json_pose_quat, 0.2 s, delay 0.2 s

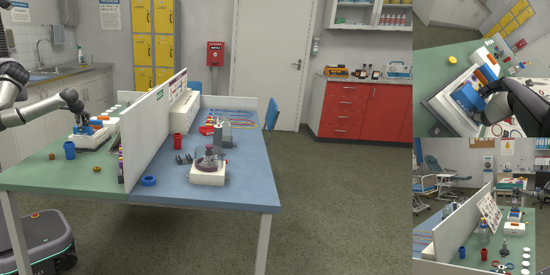R 283 -380 105, 0 -1 -100, 71 71 -1, 25, tips 12 19 104, 20 57 105, 5 57 105, -8 36 47. Base. Camera -107 -1771 560, 60 72 -34, 77 -63 3
{"arm": {"position": [0.283, -0.380, 0.105], "rotation": [0.002, 0.382, 0.924, -0.004], "gripper": 0.025, "thumb": [0.012, 0.019, 0.104], "index": [0.020, 0.057, 0.105], "middle": [0.005, 0.057, 0.105], "ring": [-0.008, 0.036, 0.047]}, "base": [0.000, 0.000, 0.000]}

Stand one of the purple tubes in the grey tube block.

{"arm": {"position": [0.283, -0.380, 0.133], "gripper": 0.038, "thumb": [0.012, 0.014, 0.104], "index": [0.020, 0.063, 0.105], "middle": [0.005, 0.064, 0.106], "ring": [-0.008, 0.034, 0.053]}}
